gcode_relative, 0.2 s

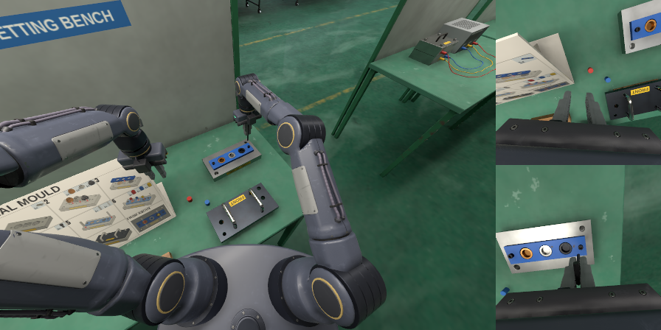R 646 2 146, -1 1 -100, 49 -87 -1, 5. L 364 290 232, 0 0 -100, 20 -98 0, 24. Base. Head 0 54. Camera 47 1 731, 58 0 -82, 0 -100 0

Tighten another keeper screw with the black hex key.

T1 G91 G1 X2.3 Y-3.5 Z-7.5 A0.0 B0.4 C0.4 S0.0
